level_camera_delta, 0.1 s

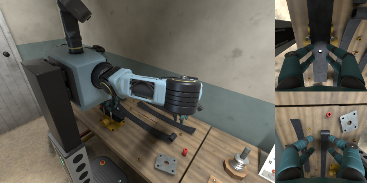R 252 532 585, 0 100 0, -66 0 -75, 38, tips 19 -27 131, 19 27 131, -19 27 131, -19 -27 131. L -171 596 764, 0 100 0, 66 0 75, 30, tips 19 21 131, 19 -25 131, -19 -25 131, -19 21 131. Base. Camera 740, 1 52 85, 100 -2 0

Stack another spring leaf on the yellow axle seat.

R500500500500500500499t500500500i500500500m500500500r500500500 L499502500500500500485t500471485i500543476m500543476r500459475 B500500500
